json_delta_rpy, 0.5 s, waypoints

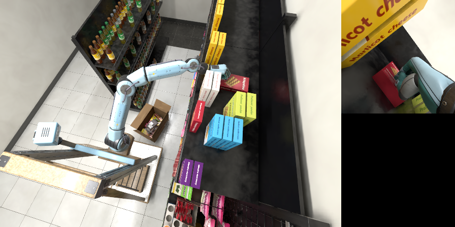R 647 -686 1639, -7 -63 -77, 32 -75 58, 0, tips 21 44 80, 17 51 126, 6 44 74, -10 40 66, -22 38 60. Camera 46 -499 2352, 38 10 -92, 24 -97 -1

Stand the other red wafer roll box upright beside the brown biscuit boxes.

{"arm": {"position": {"x": 3.0, "y": 18.2, "z": -1.4}, "rotation": {"roll": 5.2, "pitch": -0.4, "yaw": -1.4}, "thumb": {"thumb_x": 0.0, "thumb_y": 0.1, "thumb_z": 0.1}, "index": {"index_x": 1.7, "index_y": -11.1, "index_z": -4.1}, "middle": {"middle_x": 0.0, "middle_y": -0.3, "middle_z": 0.2}, "ring": {"ring_x": 0.0, "ring_y": 0.0, "ring_z": -0.1}, "little": {"little_x": -0.1, "little_y": -0.4, "little_z": 0.2}}}
